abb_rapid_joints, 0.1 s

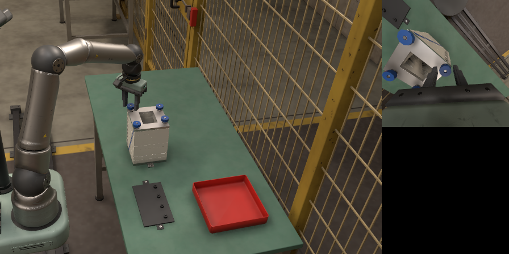R joints -59 18 -26 96 9 68 -17, 424 307 209, 0 0 -100, -74 67 0, 39. Torso joints 484. Base. Camera 104 -1162 1281, 29 74 -61, 95 -30 10
MoveAbsJ [-59.4,18.3,-26.1,96.2,8.8,67.7,-16.8], vmax, fine, tool0;
g_MoveTo 39.0;
Set_torso [484.3];
Set_base [0.0,0.0,0.0];

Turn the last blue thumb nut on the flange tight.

MoveAbsJ [-57.2,18.0,-23.2,96.1,7.7,67.6,-42.8], vmax, fine, tool0;
Set_base [0.0,-0.1,0.0];
